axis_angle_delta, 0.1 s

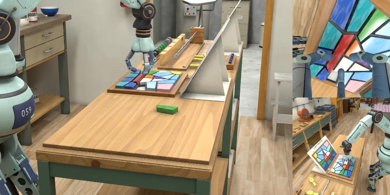R 394 381 59, -3 -1 -100, 100 0 -3, 44, tips 0 -30 133, 26 15 133, -26 15 133. Base. Camera 855 -1368 519, -23 93 -30, 97 25 0

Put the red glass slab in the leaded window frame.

position: 0.3 0.8 0.0; gripper: 7.4; thumb: 0.0 -1.7 1.3; index: 1.4 0.8 1.2; middle: -1.4 0.8 1.2
